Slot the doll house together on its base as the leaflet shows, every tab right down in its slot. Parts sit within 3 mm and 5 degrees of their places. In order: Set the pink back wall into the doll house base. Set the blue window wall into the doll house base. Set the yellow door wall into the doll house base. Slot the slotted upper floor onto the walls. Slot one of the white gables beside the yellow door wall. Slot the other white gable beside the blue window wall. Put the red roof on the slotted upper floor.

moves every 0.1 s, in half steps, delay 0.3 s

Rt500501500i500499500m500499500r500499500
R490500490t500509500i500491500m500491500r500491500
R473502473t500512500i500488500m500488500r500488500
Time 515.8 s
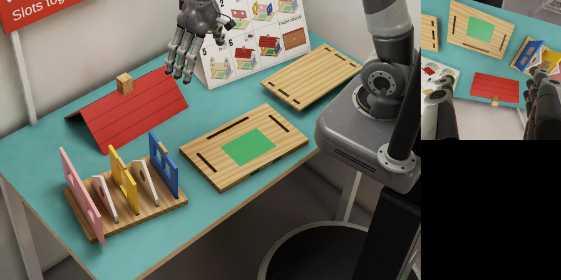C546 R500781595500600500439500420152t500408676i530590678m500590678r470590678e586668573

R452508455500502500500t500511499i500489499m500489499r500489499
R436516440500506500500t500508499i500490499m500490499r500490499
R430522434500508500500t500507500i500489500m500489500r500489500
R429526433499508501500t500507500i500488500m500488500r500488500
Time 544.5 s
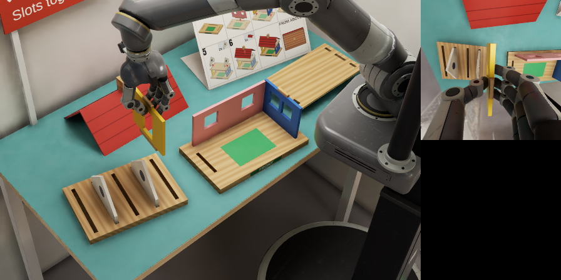C546 R470796560507600505583491555003t500485675i530511678m500511678r470512678e554688538

R588556522501496499500
R578562518
R567564515500498500500
R544552510
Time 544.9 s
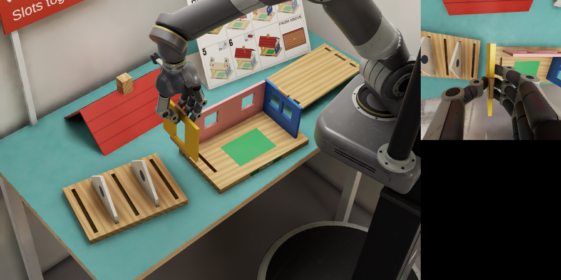C546 R491809565508600506581491558003t500485675i530511678m500511678r470512678e562681539

R521534504
R507520501
R503514500
hold
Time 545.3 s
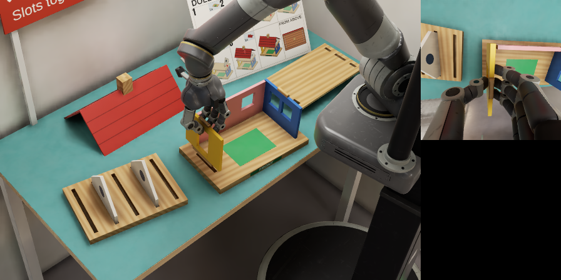C546 R505822569507600506580491560003t500485675i530511678m500511678r470512678e563680541

hold
hold
R503500503501500499500
R506504503
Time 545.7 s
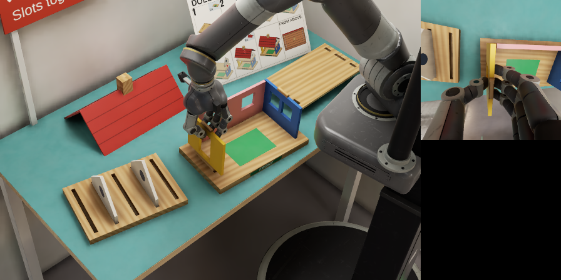C546 R506825569508600506580490560003t500485675i530511678m500511678r470512678e561682541

R504506501500500497500
R501508501
R500510500
R500510500
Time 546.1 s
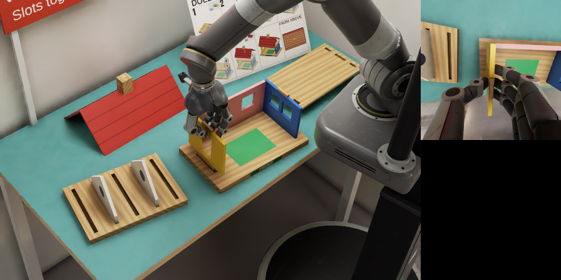C546 R507826569508599506580489560003t500485675i530511678m500511678r470512678e560682540

R501512501
R501514501
R500514500
R500510500
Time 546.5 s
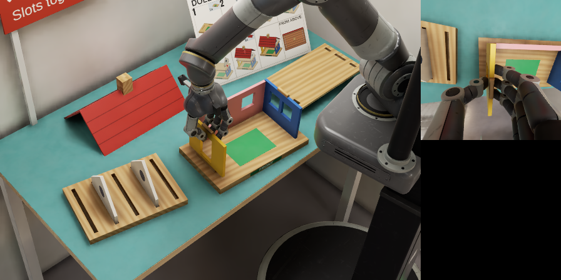C546 R507828569509599506580489560003t500485675i530511678m500511678r470512678e559683540

hold
hold
Rt500513494i500493497m500493497r500493497
R500500500t500499500i500499500m500499500r500499500
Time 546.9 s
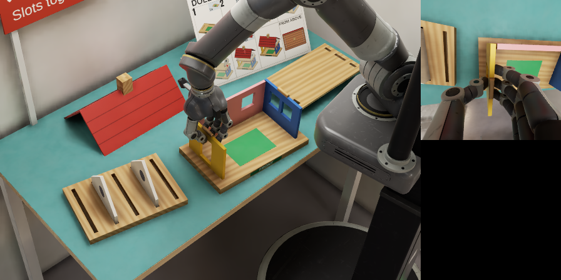C546 R507831569509599506580489560003t500485675i530511678m500511678r470512678e557685540

Rt500498500i500501500m500501500r500501500
Rt500498500i500503500m500503500r500503500
Rt500497500i500504500m500504500r500504500
hold
Ri500503500m500503500
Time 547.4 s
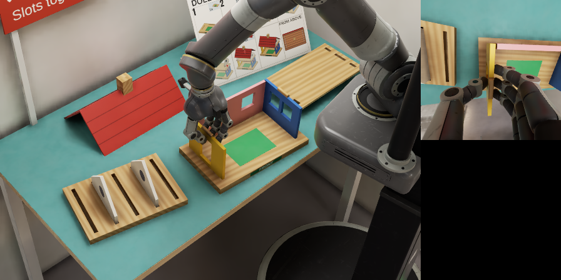C546 R507830569509599506580489560007t500482676i530512678m500512678r470513678e557685540

R500496500t500498500i500505500m500505500r500504500
R500474500t500496500i500506500m500506500r500505500
R501450501r500505500
R504438501500498500500
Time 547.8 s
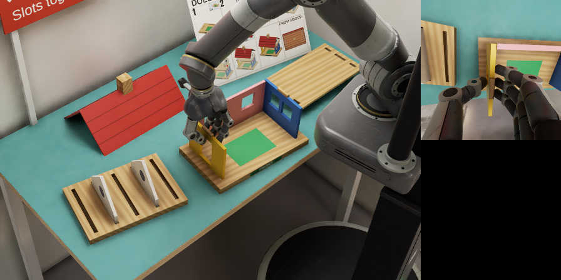C546 R507831569509599506580489560013t500480676i530516678m500516678r470516678e557685540

R507440507500496500500
R521454524500488500500
R539468544500480500500
R551480562500470500500
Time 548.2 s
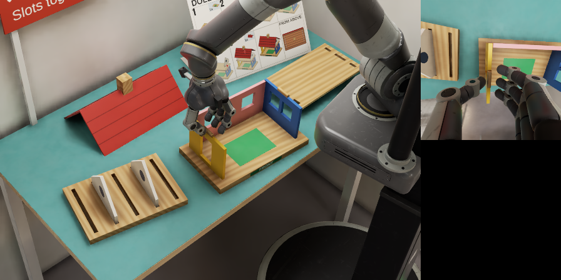C546 R507820570509599506579489560021t500477676i530521678m500521678r470521678e563680541

R560488570500464500500
R564492574500464500500
R566494576497464500500
R567496577497464500500
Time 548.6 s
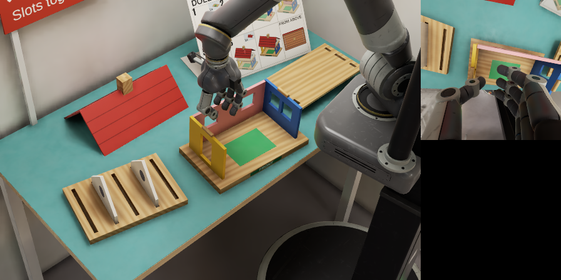C546 R516813580507599508567490574022t500477676i530521678m500522678r470521678e573673547

R567496577499464501500
R566498576499462501500
R568500576497462500500
R567504577499464499500
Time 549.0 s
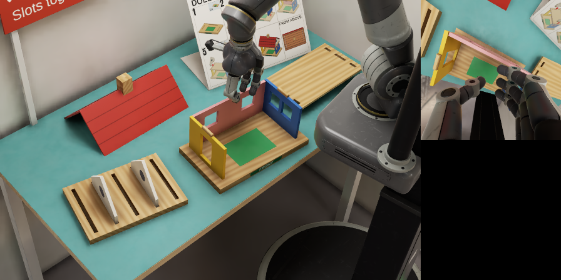C546 R530812598504600507544492590022t500477676i530521678m500522678r470521678e581669557

R566508576499464499500
R566512576497462500500
R567516574497464500500
R570520574500464500500
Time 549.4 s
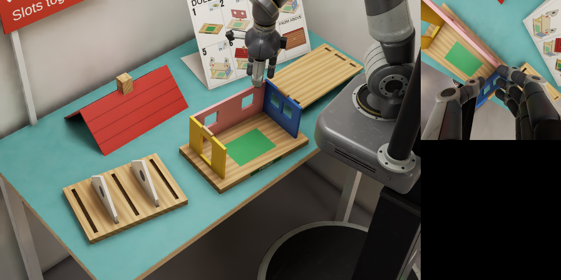C546 R545813615501600506517494598022t500477676i530521678m500522678r470521678e588667566

R568524573500462500500
R567526572499462499500
R567530572499462499500
R567532572499462499500
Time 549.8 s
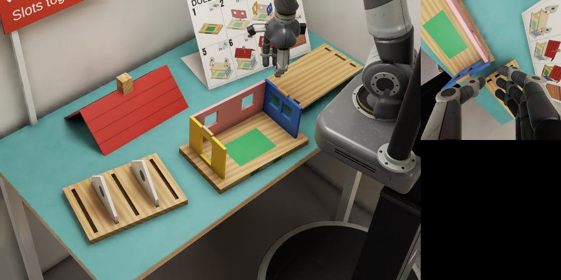C546 R560817631499600504488496599022t500477676i530521678m500522678r470521678e588668575

R567534569499464499500
R566538567500464500500
R564542566500462500500
R564550563500464500500
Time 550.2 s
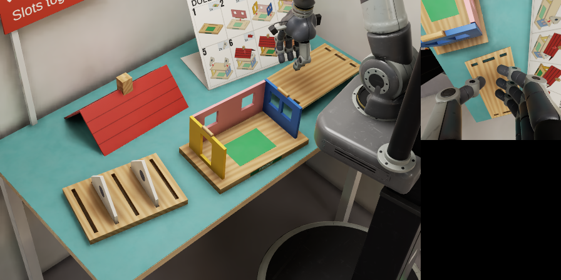C546 R574823647499600502461498592022t500477676i530521678m500522678r470521678e588672590

R558556555501470501500
R541554538503480500500
R527544521503490500500
R510524507
